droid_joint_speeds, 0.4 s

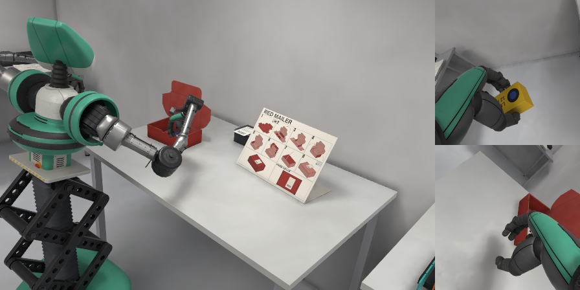R joints 47 48 -21 103 90 -93 -45, 481 -212 140, 0 1 -100, 17 99 1, 40, tips 15 19 124, 24 74 125, 6 74 125, -10 40 66, -22 39 60. L joints 50 120 -41 132 78 -54 58, 400 432 196, 0 0 -100, -90 -43 0, 39, tips 16 -18 124, 23 -72 125, 6 -73 126, -11 -43 56, -22 -42 51. Torso joints 219. Base. Camera -708 -1334 858, 73 54 -42, 62 -78 6

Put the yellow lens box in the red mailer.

[0.02, -0.02, -0.01, -0.03, -0.01, 0.00, -0.01, 0.58, 0.000, 0.000, 0.000, 0.000, 0.000, 0.000, 0.000, 0.000, 0.000, 0.000, 0.000, 0.000, 0.000, 0.000, 0.000, -0.02, -0.03, 0.02, -0.02, -0.01, -0.02, 0.00, 0.75, 0.000, -0.003, -0.001, 0.000, 0.005, -0.001, -0.001, 0.005, -0.003, 0.000, 0.000, 0.000, 0.000, 0.000, 0.000, 0.000, 0.066, 0.000, -0.018]
